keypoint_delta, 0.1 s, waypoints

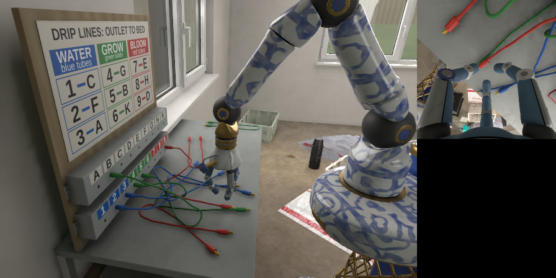R 50 462 666, 0 100 0, -27 0 96, 33, tips 0 -24 147, 21 12 147, -21 12 146. Base. Camera 529, 0 40 92, 100 0 0

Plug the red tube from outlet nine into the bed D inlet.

R502506500499500504501500495t500500500i500500500m500500500 B500501500
